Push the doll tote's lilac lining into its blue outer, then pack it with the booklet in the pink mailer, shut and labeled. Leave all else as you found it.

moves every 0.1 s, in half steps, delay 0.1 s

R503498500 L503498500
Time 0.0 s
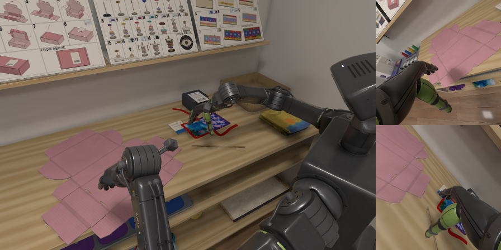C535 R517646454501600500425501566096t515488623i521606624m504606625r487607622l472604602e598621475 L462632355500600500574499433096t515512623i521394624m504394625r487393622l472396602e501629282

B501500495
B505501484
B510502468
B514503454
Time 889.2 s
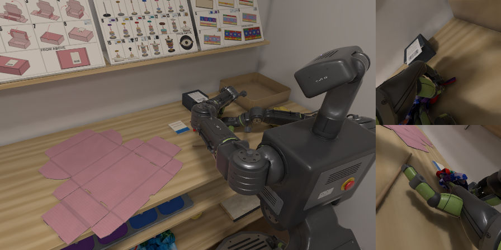C535 R548689495477597513408475530095t620535537i526640601m504650606r483639603l476537555e656649472 L544677523500600500546500411000t515463625i524448626m506450626r490460566l479461560e517620434

Lt500488496i498505498m499505497
L500502497t502471488i495513495m498514492r500500498l500500498
Lt505458476i493520490m497521486r500500497l500500497
Lt507453472i492523488m497523485r500500497l501500497
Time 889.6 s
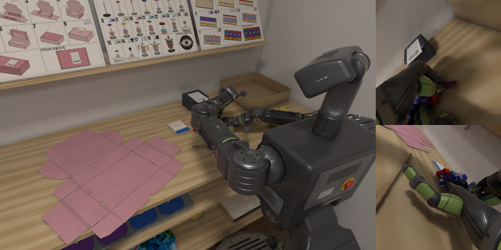C535 R548689495477597513408475530095t620535537i526640601m504650606r483639603l476537555e656649472 L544677523500600500546500411000t515462626i524450626m506451626r490460566l479461559e517620434

Li493523488r500500497l501499497
Lr500500497
Lm497522485r500500497l500500498
Lr500500497l500500498
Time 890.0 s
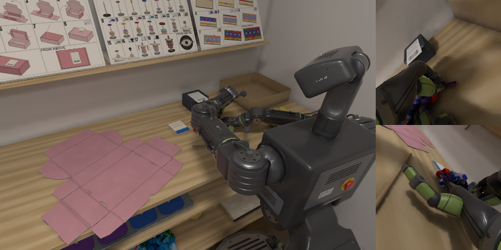C535 R548689495477597513408475530095t620535537i526640601m504650606r483639603l476537555e656649472 L544677523500600500546500411000t515460625i524450626m506452626r490460562l479460555e517620434

Ll500500498
Lr500499497l500499498
Ll500499498
hold
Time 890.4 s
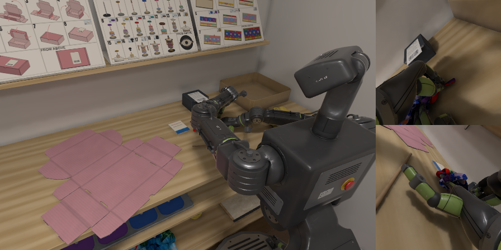C535 R548689495477597513408475530095t620535537i526640601m504650606r483639603l476537555e656649472 L544677523500600500546500411000t515460625i524450626m506452626r490460558l479460552e517620434

Lr499499499l500499499
hold
Lr500499499
Lr500498499
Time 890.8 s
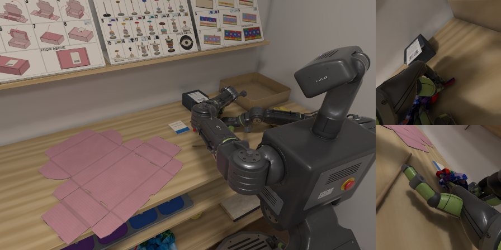C535 R548689495477597513408475530095t620535537i526640601m504650606r483639603l476537555e656649472 L544677523500600500546500411000t515460625i524450626m506452626r490459557l478459551e517620434

hold
hold
hold
hold
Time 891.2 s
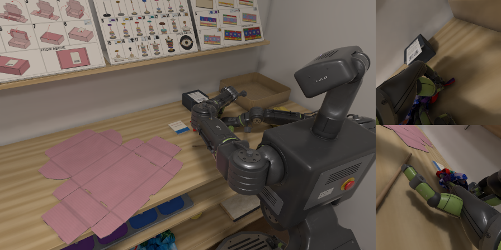C535 R548689495477597513408475530095t620535537i526640601m504650606r483639603l476537555e656649472 L544677523500600500546500411000t515460625i524450626m506452626r490457556l478459551e517620434

hold
hold
hold
hold
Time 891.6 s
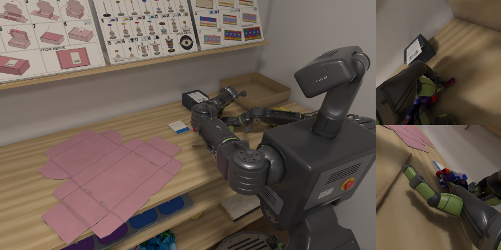C535 R548689495477597513408475530095t620535537i526640601m504650606r483639603l476537555e656649472 L544677523500600500546500411000t515460625i524450626m506452626r490457556l478459551e517620434

hold
hold
hold
hold
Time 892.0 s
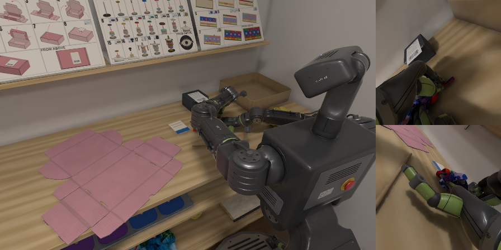C535 R548689495477597513408475530095t620535537i526640601m504650606r483639603l476537555e656649472 L544677523500600500546500411000t515460625i524450626m506452626r490457556l478459551e517620434

hold
hold
hold
hold
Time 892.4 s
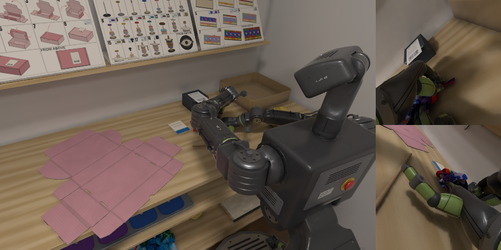C535 R548689495477597513408475530095t620535537i526640601m504650606r483639603l476537555e656649472 L544677523500600500546500411000t515460625i524450626m506452626r490457556l478459551e517620434

hold
hold
hold
hold
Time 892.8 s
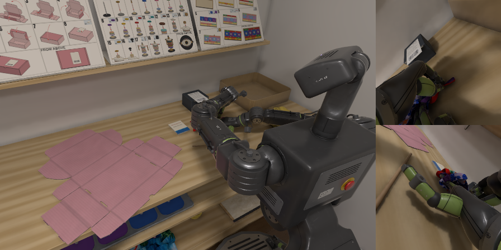C535 R548689495477597513408475530095t620535537i526640601m504650606r483639603l476537555e656649472 L544677523500600500546500411000t515460625i524450626m506452626r490457556l478459551e517620434

Rr499505494
hold
hold
hold
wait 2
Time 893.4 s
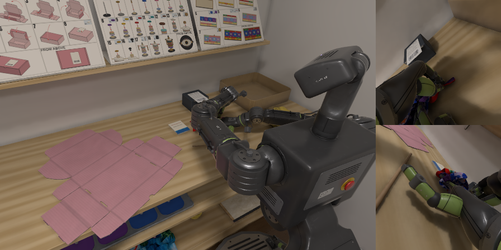C535 R548689495477597513408475530095t620535537i526640601m504650606r482644597l476537555e656649472 L544677523500600500546500411000t515460625i524450626m506452626r490457556l478459551e517620434

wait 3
L499498496500504500500
L502496496500508500500
L506492495500512500500
R499496498502500499500 L509486492502518499500
L509484492502522499500
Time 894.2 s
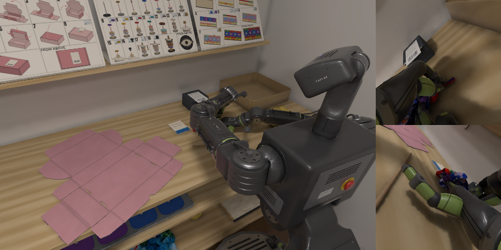C535 R548689495477597513408475530095t620535537i526640601m504650606r482644597l476537555e656649472 L545677522499600500539500408000t515460625i524450626m506452626r490457556l478459551e514619433

R499496498503500500500 L509484492500522500500
R499496498 L512484493500524497500
L511484491500524494500
L511488488499524493500
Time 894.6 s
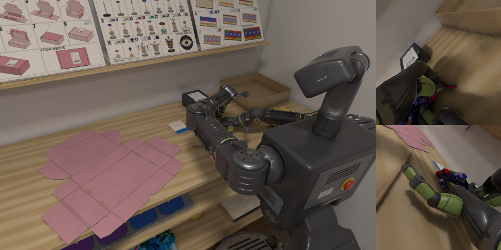C535 R547689495478596514408474529095t620535537i526640601m504650606r482644597l476537555e656649472 L547674521501600500523500403000t515460625i524450626m506452626r490457556l478459551e510619431

L514488488501524492500
L514488488502524490500
L515490487501526492500
L514490488501524492500
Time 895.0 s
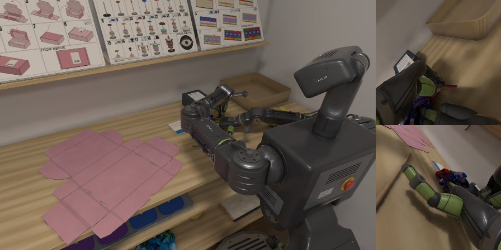C535 R547689495478596514408474529095t620535537i526640601m504650606r482644597l476537555e656649472 L551672519507600500504499400000t515460625i524450626m506452626r490457556l478459551e506620429

L515488487501524492500
L512488487501522492500
L512490490499520493500
L511492491498516494500e499498498
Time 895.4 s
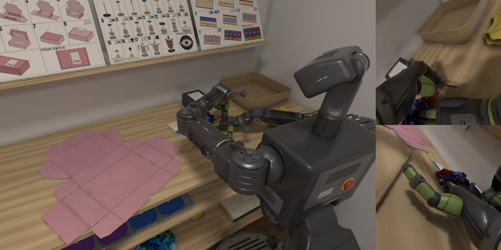C535 R547689495478596514408474529095t620535537i526640601m504650606r482644597l476537555e656649472 L554670517512599499488500401000t515460625i524450626m506452626r490457556l478459551e504621428

L511494491499514496500
L511492491500512497500
L511494491499512496500
L506494492500508497500
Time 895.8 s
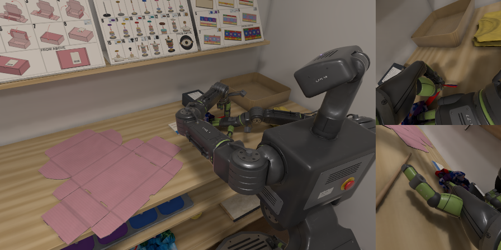C535 R547689495477596514408474529095t620535537i526640601m504650606r482644597l476537555e656649472 L556669515515599496477500403000t515460625i524450626m506452626r490457556l478459551e503621428

L503496495500504497500
hold
L500498497500502500500
hold
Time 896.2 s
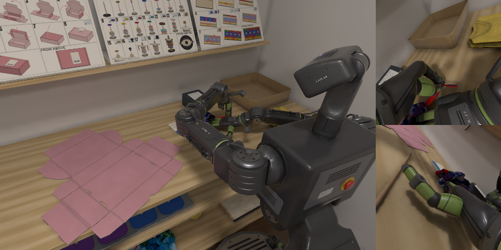C535 R547689495478596514408474529095t620535537i526640601m504650606r482644597l476537555e656649472 L557668514517598495473500404000t515460625i524450626m506452626r490457556l478459551e503622428

hold
L499496498
R499498498 L500496500
R497498500501500502500 L500494500
R496498501503500503500 L500492500
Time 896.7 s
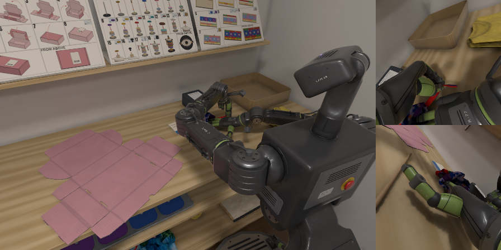C535 R547689495477596514408474529095t620535537i526640601m504650606r482644597l476537555e656649472 L557668515517598495473500404000t515460625i524450626m506452626r490457556l478459551e503622428

R496498501502500506500 L500492500
R494496500 L502492499
R496498501503500503500 L502492499
R494498502 L502492499
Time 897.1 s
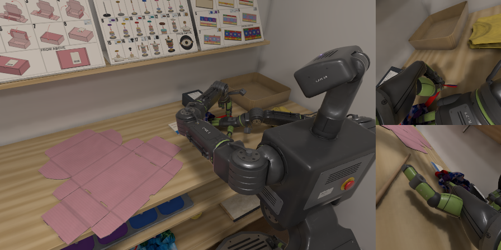C535 R546689496474595515409471529095t620535537i526640601m504650606r482644597l476537555e656650471 L558667515517598495473500404000t515460625i524450626m506452626r490457556l478459551e504621428

R491498502500500503500 L500492500
R491498502 L502492499
R491498502501498502500 L502492499
R491498502
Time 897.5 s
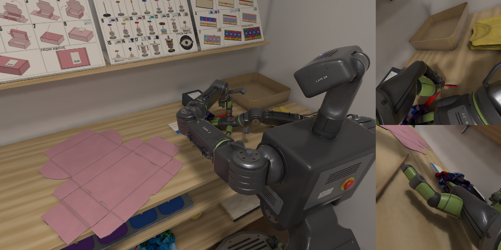C535 R545689497473595516409469529095t620535537i526640601m504650606r482644597l476537555e655651471 L558666515517598495473500404000t515460625i524450626m506452626r490457556l478459551e504620429

R493498504 L502494499
R493498504 L502492499
R491498502 L502492499
R493498501501500502500 L500492497
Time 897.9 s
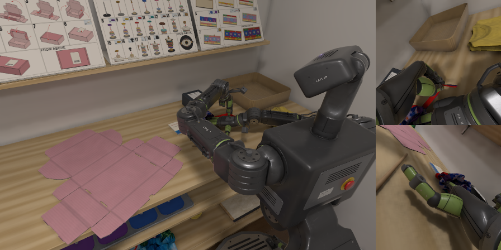C535 R543689498472595516409469528095t620535537i526640601m504650606r482644597l476537555e653650472 L558665516517599495473500404000t515460625i524450626m506452626r490457556l478459551e505620429

R494498502 L500494497
hold
L502496499
hold
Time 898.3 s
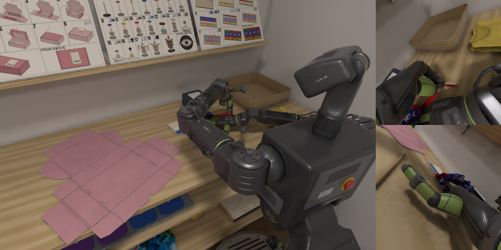C535 R542689499472595516409468528095t620535537i526640601m504650606r482644597l476537555e652651472 L558664516517599495473500404000t515460625i524450626m506452626r490457556l478459551e505620429

hold
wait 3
L497498497
hold
R499498498
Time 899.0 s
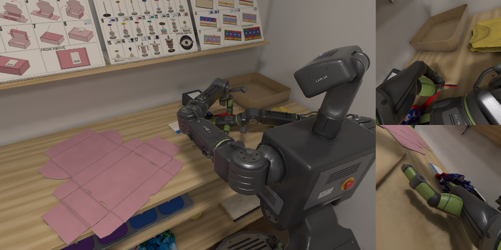C535 R542689499472595516409468528095t620535537i526640601m504650606r482644597l476537555e652651472 L558664516517599495473500404000t515460625i524450626m506452626r490457556l478459551e505620429

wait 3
L500496497
R500498497500502500500 L502494496
L505492496
L505490496
R500496500 L507490496
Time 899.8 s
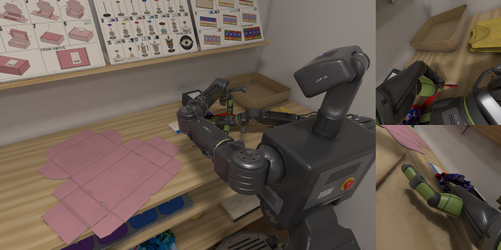C535 R542689499472595516410468529095t620535537i526640601m504650606r482644597l476537555e652651471 L559663515517599495473500404000t515460625i524450626m506452626r490457556l478459551e505619429

R500496500500502500500 L507490496
L507490496
R502498499500502500500 L506488495
L506488495
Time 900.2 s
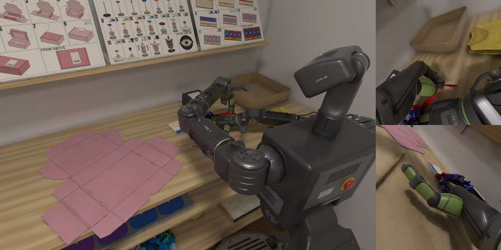C535 R542689499472595517410468530095t620535537i526640601m504650606r482644597l476537555e652651471 L561661515517599495473500404000t515460625i524450626m506452626r490457556l478459551e505618429

R502498499500502500500 L506490495
L507490496
L506490498
R502498499 L505490496
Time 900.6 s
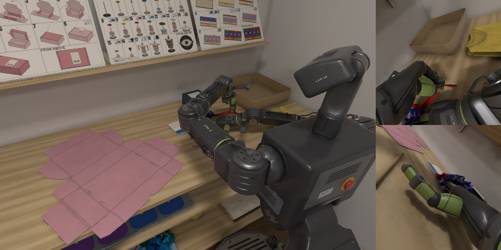C535 R542689499472594517410468531095t620535537i526639601m504650606r482644597l476537555e652651471 L562660515517599495473500404000t515460625i524450626m506452626r490457556l478459551e506618430

R502498499500502500500
hold
hold
hold
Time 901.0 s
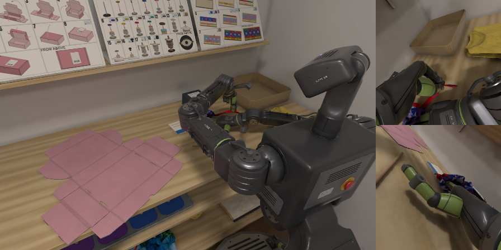C535 R542689499472594517411468532095t620535537i526639601m504650606r482644597l476537555e653652471 L563659514517599495473500404000t515460625i524450626m506452626r490457556l478459551e506617430

R499498498 L503496497
hold
R499496498 L507496496
L509496495
L510496494
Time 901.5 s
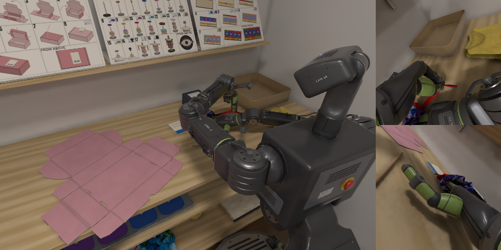C535 R542689499472594517411468531095t620535537i526639601m504650606r482644597l476537555e652652471 L564658514517599495473500404000t515460625i524450626m506452626r490457556l478459551e506617430

R500498500 L510494494
L512494495
R500498500 L512496495
L512496495
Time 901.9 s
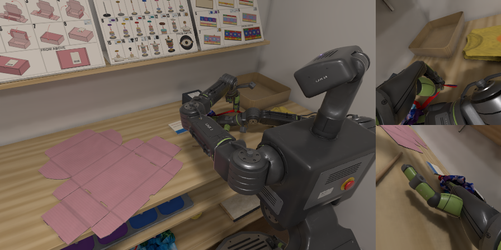C535 R542689500472594517411468531095t620535537i526639601m504650606r482644597l476537555e652651471 L567658514517599495473500404000t515460625i524450626m506452626r490457556l478459551e507616430

R497498500 L509496495
L509494495
R499496498 L509494495
L507496496
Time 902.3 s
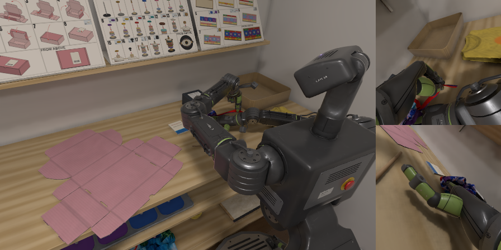C535 R542689500472594517411468532095t620535537i526639601m504650606r482644597l476537555e652651471 L569657513517599495473500404000t515460625i524450626m506452626r490457556l478459551e508616431

L505498496
L502498496
hold
hold
L500498500
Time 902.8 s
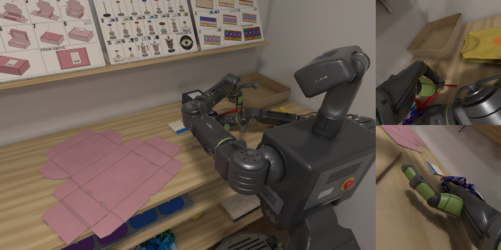C535 R542689500472594517411468531095t620535537i526639601m504650606r482644597l476537555e652651471 L570657513517599495473500404000t515460625i524450626m506452626r490457556l478459551e508616431

R499500498 L501500502
R499502498500500497500 L504502502
R500502497 L504506502
R500500497 L504506505
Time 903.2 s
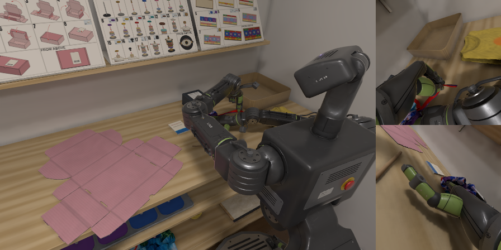C535 R542689500473595517410469532095t620535537i526639601m504650606r482644597l476537555e652651471 L570658514517599495473500404000t515460625i524450626m506452626r490457556l478459551e510617431

R500500497 L502506506
R499500498499500498500 L503502503
L503500500
hold
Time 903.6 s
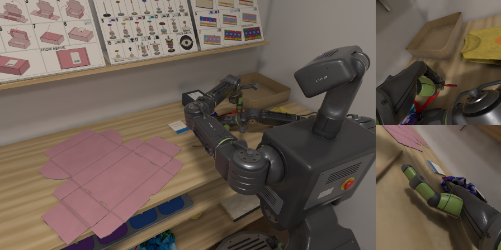C535 R542690500474595516410470532095t620535537i526639601m504650606r482644597l476537555e652651471 L571659515517598495473500404000t515460625i524450626m506452626r490457556l478459551e511617432

hold
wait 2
Lt506459476i493520490m498519487r500500501
Lt503479489i498503498m499504494r500502503l500501501
Lt501504498i500489500m500487499r500501505l501502506
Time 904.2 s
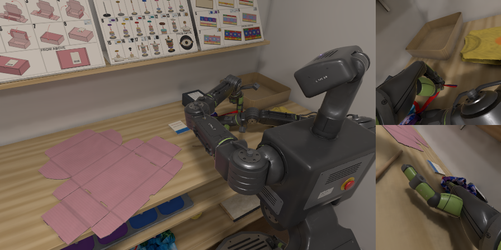C535 R542690500474595516410470532095t620535537i526639601m504650606r482644597l476537555e652651471 L571660515517599495473500404000t515460625i525450626m506452626r490457557l478459551e511617432

R500498497 Lt500514500i500484501m501482500r500501505l501502507
Lt500518501i499482500m501482501r500501504
Lt499512501i499491499m501490500r500500502l500500503
Lt500504500i499498499m500498500r500500502
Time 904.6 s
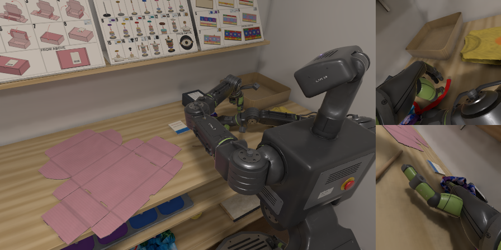C535 R542690500474595516410470532095t620535537i526639601m504650606r482644597l476537555e652651471 L571660515517599495473500404026t515473624i524432626m506432625r490459563l479461558e511617432

Lr500500502
Lt500499500i500501500r500500502l500500501
hold
Lr500501501
Lr500501501
hold
L497496497
L496490498e500492500
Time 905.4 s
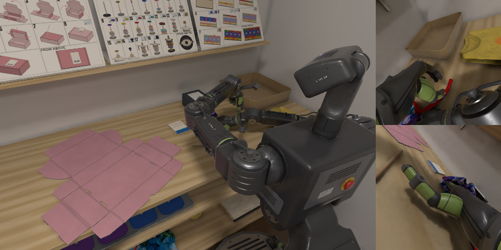C535 R542690500474595516410470532095t620535537i526639601m504650606r482644597l476537555e652651471 L571660515517599495473500404026t515474624i523432625m506432625r490460566l478461560e511617432

L494482500e500486500
L492472499e496482498
L487466497
L478464495501498502500
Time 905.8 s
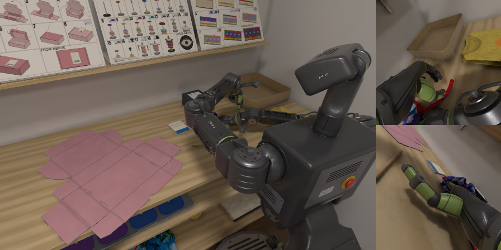C535 R542690500474595516410470532095t620535537i526639601m504650606r482644597l476537555e652651471 L570656515517599495473500404026t515474624i523432625m506432625r490460566l478461560e511614432

L464464491
L446476485504498502500
L431484483508496504500
L419490479508494504500
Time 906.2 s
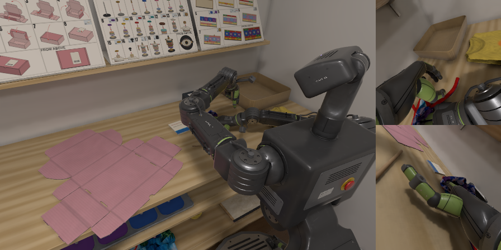C535 R542690500474595516410470532095t620535537i526639601m504650606r482644597l476537555e652651471 L560649514515599498474502403026t515474624i523432625m506432625r490460566l478461560e501612427

L415492477507494505500
L420494476508496506500e444500461
L425496477508496506500e448498460
L431504477505496506500e456502464
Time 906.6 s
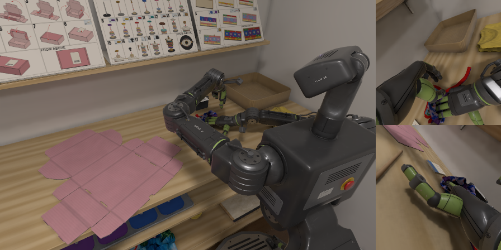C535 R542690500474595516410470532095t620535537i526639601m504650606r482644597l476537555e652651471 L542648509511599505478508403026t515474624i523432625m506432625r490460566l478461560e489612418

L438512476502498506500e463506466
L445516475502498506500
L450518474501496507500
L454520476500498506500
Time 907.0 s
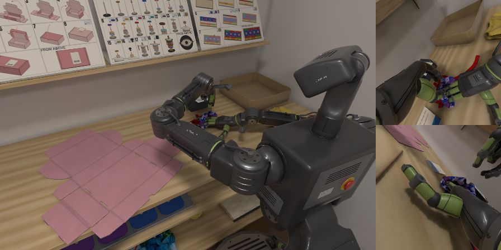C535 R542690500474595516410470532095t620535537i526639601m504650606r482644597l476537555e652651471 L529651504506599508480509402026t515474624i523432625m506432625r490460566l478461560e481613411

L455520478500498506500
L460516481501498504500
L474510485501498504500
L487506490
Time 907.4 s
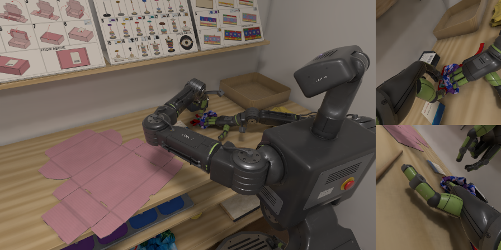C535 R542690500474595516410470532095t620535537i526639601m504650606r482644597l476537555e652651471 L519656500502600509481509402026t515474624i523432625m506432625r490460566l478461560e477615405

hold
L499498498
hold
hold
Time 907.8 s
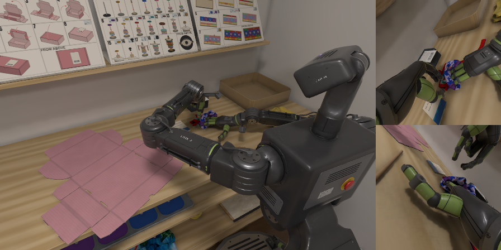C535 R542690500474595516410470532095t620535537i526639601m504650606r482644597l476537555e652651471 L518656499502600508482509402026t515474624i523432625m506432625r490460566l478461560e476616405

hold
hold
L504498499
hold
hold
